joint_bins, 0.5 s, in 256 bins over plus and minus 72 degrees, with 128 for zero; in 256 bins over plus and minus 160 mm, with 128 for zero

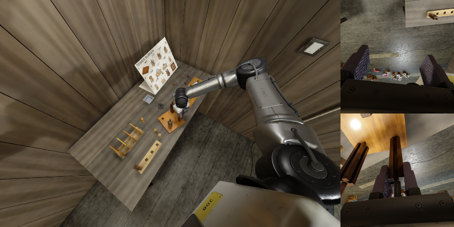R joints 75 56 -112 101 81 -63 52, 430 -329 959, -14 1 -99, -6 -100 -1, 24. L joints 160 68 -127 115 123 -107 44, 352 380 1466, 0 0 -100, 0 -100 0, 94. Torso joints 523. Base. Head -40 63. Camera 208 -41 1652, 35 -29 -89, -65 -76 0

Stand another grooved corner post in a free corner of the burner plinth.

126 127 128 126 127 130 128 0 128 128 128 128 128 128 128 255 128 128 128 128 128 128
